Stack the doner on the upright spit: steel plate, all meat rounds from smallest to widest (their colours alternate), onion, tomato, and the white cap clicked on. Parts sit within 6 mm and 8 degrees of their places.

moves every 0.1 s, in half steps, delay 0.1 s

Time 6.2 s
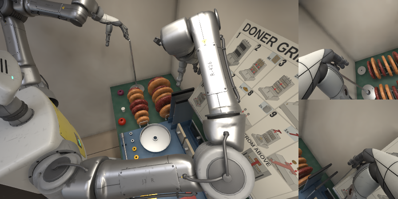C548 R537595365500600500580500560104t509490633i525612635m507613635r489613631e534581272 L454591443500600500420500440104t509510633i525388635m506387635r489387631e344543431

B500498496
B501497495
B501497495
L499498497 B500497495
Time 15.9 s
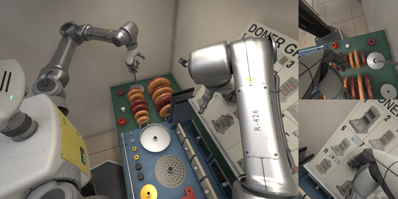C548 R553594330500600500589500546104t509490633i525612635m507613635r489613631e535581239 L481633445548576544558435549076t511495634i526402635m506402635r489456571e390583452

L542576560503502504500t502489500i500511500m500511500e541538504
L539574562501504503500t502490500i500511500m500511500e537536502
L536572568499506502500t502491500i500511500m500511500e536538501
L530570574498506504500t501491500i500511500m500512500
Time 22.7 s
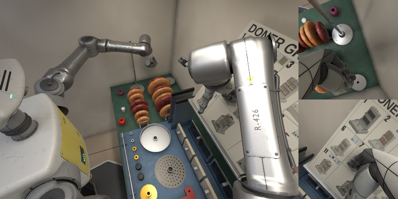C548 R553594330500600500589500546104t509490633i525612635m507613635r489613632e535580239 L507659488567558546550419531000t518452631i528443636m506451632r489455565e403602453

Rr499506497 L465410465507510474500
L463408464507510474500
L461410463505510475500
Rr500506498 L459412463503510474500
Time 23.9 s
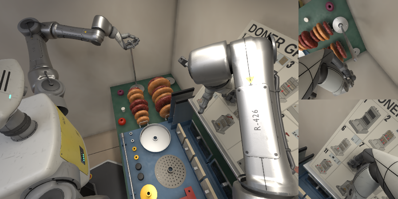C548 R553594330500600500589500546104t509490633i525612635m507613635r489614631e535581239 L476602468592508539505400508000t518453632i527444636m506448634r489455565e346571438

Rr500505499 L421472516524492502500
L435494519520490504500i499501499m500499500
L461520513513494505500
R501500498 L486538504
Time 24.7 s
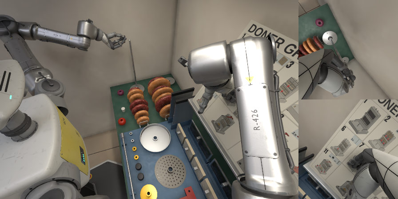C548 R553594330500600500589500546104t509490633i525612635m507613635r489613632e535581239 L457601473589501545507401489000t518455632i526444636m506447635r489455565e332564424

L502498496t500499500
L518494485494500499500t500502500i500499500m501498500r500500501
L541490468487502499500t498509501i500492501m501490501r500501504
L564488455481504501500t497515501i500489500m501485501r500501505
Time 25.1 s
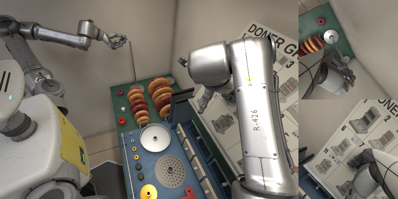C548 R553594330500600500589500546104t509490633i525612635m507613635r489614632e535581239 L460601471589502545506401492000t518455632i527444636m506446635r489455566e333564425

L580488450477502501500t498514501i500487500m500486500r500501505
Rr499504498 L589496458475498504500m500491500
L592510473475492509500i499495500
L579526502481486514500
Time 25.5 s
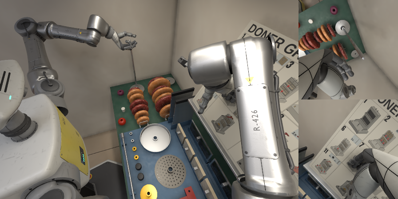C548 R553594330500600500589500546104t509490633i525612635m507613635r489614631e535581240 L477601462589512544509401510023t515469633i527430636m507431635r489457571e347572438

L558540532487480520500t500500501e612546550
L541544550490478526500t500499501i500500499e599536536
L532544554491482529500e593530526
Rr500505499 L527540554488488530500
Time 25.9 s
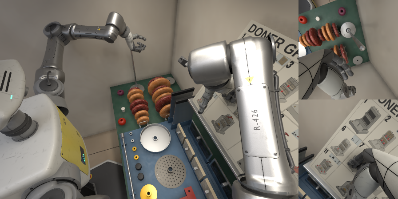C548 R553594330500600500589500546104t509490633i525612635m507613635r488613631e535581239 L489610470579532553523405523023t515470634i526430635m507430635r489457571e370582450

L525534550485494531500
L521528544485498531500
L519524540484502530500
L517516532484504525500
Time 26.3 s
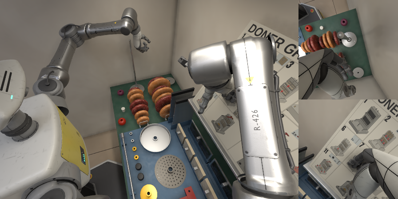C548 R553594330500600500589500546104t509490633i525612635m507613635r489613631e535581239 L495619480567555550543416534023t515469634i526430635m507430635r489457571e388586453

L514512524487504520500
L507506513493502512500
hold
hold
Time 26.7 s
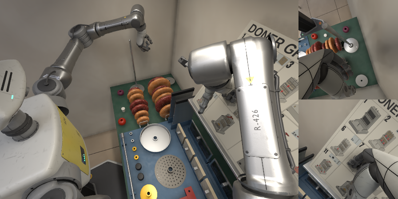C548 R553594330500600500589500546104t509490633i525612635m507613635r489613631e535581239 L497622485561567543555426539023t515469634i526430635m507430635r489457571e400587452

hold
Rr499505499
B500502492
B500505475
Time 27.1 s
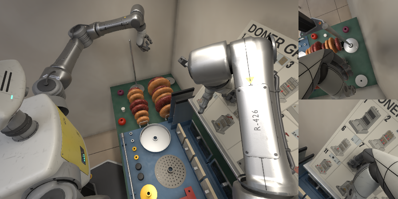C548 R553594330500600500589500546104t509490633i525612635m507613635r489614631e535581239 L497622485561567543554426539023t515469634i526430635m507430635r489457571e400587452

B501509457
B501511447
Rr500497501 B501511446
Rr501496501 B500509454
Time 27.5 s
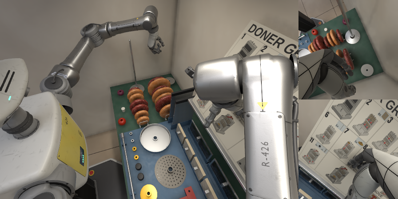C548 R555595312500600500594500534104t509490633i525612635m507613635r488618630e527581227 L520622473566567535559426531023t515469634i526430635m507430635r489457571e416587454

Rr501496501 B500506470
B500502488
Rr500499500
hold
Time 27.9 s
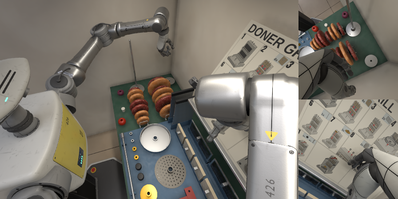C548 R554594302500600500596500527104t509490633i525612635m507613635r489614631e518581217 L532622465568567530561426527023t515469634i526430635m507430635r489457571e430587454

hold
hold
L493524508
L489552517500498500500
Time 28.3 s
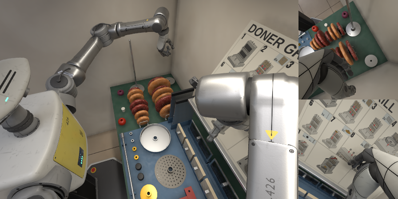C548 R554595302500600500596500527104t509490633i525612635m507613635r489613631e519581217 L532622466568567530561425527023t515469634i526430635m507430635r489457571e430587454

L487574527499498502500
L488586534501498503500
L492592539
L494592540
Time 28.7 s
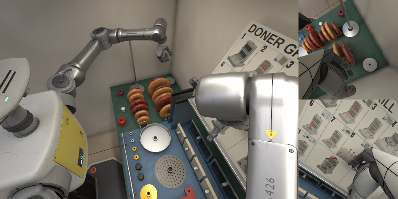C548 R554594302500600500596500527104t509490633i525612635m507613635r489613631e519581217 L529640473567568531562426528023t515469634i526430635m507430635r489457571e427593455

L498590540499500502500
L502590542e521538495
L503590540
L502590538
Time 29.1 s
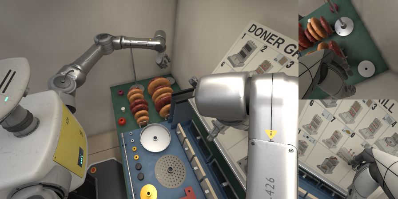C548 R554594302500600500596500527104t509490633i525612635m507613635r489613631e519581217 L530661482566569530563427528023t515469634i526430635m507430635r489457571e429602456

L499594534
L496596528
L493596521
L491594516501498498500
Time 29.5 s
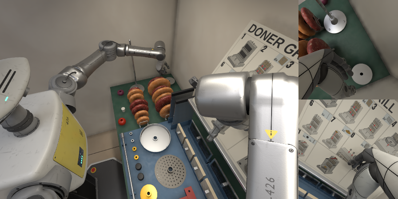C548 R554595302500600500596500527104t509490633i525612635m507613635r489613631e519581217 L530682490566569530563427529023t515469634i526430635m507430635r489457571e432612454

L490582510
L491562504501498498500
L496532500
hold
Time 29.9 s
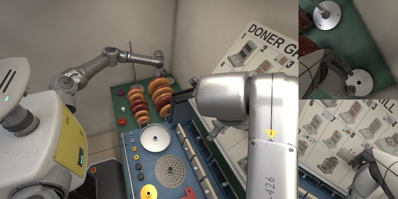C548 R554595303500600500596500527104t509490633i525612635m507613635r489613631e519581217 L528699492566568531562427529023t515469634i526430635m507430635r489457571e433621453

hold
hold
L498496499
hold
L497510496e514502496
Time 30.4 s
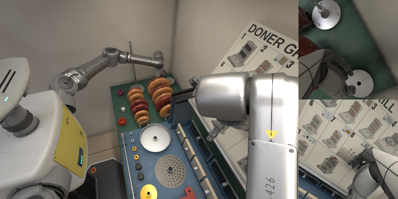C548 R554595302500600500596500527104t509490633i525612635m507613635r489613631e519581217 L528699492566568531562427529023t515469634i526430635m507430635r489457571e433622452

L494534494
L491550495
L491554495
L494548494
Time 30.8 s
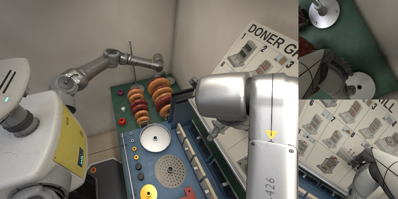C548 R554595302500600500596500527104t509490633i525612635m507613635r489613631e519581217 L528706492566568531562427529023t515469634i526430635m507430635r489457571e434625452

L496542495
L503528499
L513512505
L520504509
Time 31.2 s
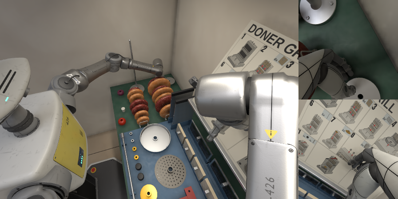C548 R554594302500600500596500527104t509490633i525612635m507613635r489613631e519581217 L527715492566568531562427529022t515469634i526430635m506432635r489457571e436630449

L522504510m500496501
L519504506m501495501
L510504503502498501500m501494502
L503502499m501493502
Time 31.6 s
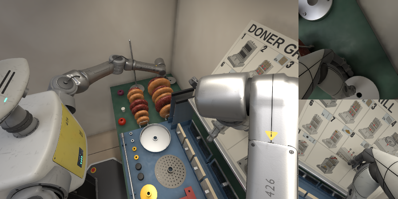C548 R554595302500600500596500527104t509490633i525612635m507613635r489613631e519581217 L532715494566569531562427529021t515469634i526430635m506434634r489457571e443632446

Lm500492503
L500504500501500498500m500491503
Lm500491503
Lm500490503
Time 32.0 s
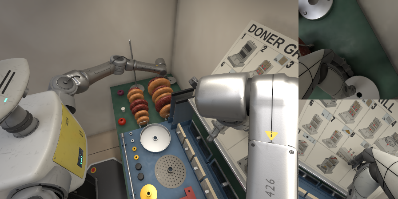C548 R554594302500600500596500527104t509490633i525612635m507613635r489613631e519581217 L532715494565569532562428530021t515469634i526430635m507433634r489457571e444632445

L501502498t499503500i500497500m501486503
L501500498501498498500m501485503
L504498497501496498500m501484503
L502496496501496498500t499504500i500495500m500482502
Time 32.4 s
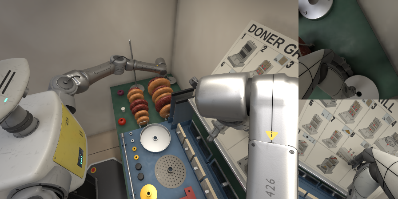C548 R554595302500600500596500527104t509490633i525612635m507613635r489613631e519581217 L532715494565569532562427530027t515471634i526427635m507430635r489457571e444632445

L502496496501496498500t500502500i500498500
L502496496501496498500t499505500i500495500m499482501
L500496496501494498500t500502500i500499500m499487501
L500496496t499505500i500496501m499485501
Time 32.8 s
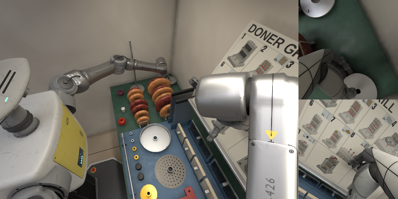C548 R554594302500600500596500527104t509490633i525612635m507613635r489613631e519581217 L533713494565568534560427532037t514475634i526423635m507420636r489457571e444631445

L503496499501496498500t499506500i500494500m499484500
L510498503m500485500
L513500505
L516504504m500491500
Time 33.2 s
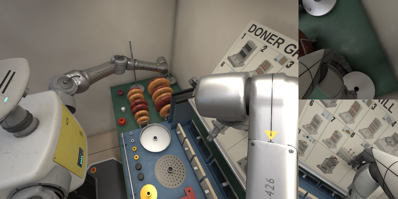C548 R554594302500600500596500527104t509490633i525612635m507613635r489613631e519581217 L535712495564568536559427533051t513481634i526416635m507411635r489457571e446631444

L515506506m500494500
Li499501500m500497500
Li499502500m500499501
Li499503500m500500501
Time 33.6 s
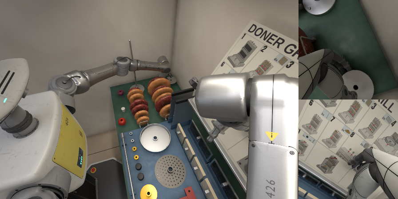C548 R554595302500600500596500527104t509490633i525612635m507613635r489613631e519581218 L536712496563569535560428534054t513482634i526414635m507409635r489457571e451632441

Lm500501502
L500504496m500500501
L496500491502496496500i500503500m500500501
L496498491502494496500
